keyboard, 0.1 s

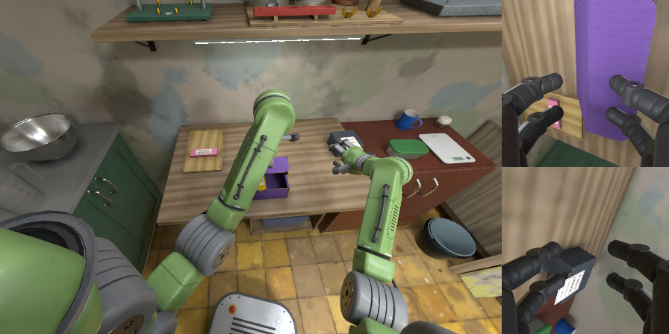R 337 531 502, -9 58 81, -39 -77 51, 44, tips 18 -30 147, 18 29 146, -18 30 146, -18 -30 147. L 34 451 435, -4 90 43, 5 43 -90, 44, tips 18 30 146, 18 -30 146, -18 -30 146, -18 29 147. Base. Camera 688, 0 77 64, 100 0 0

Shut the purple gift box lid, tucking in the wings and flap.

R> d21 f5 w5 i1 e1 j3 x1 L> d1 x1
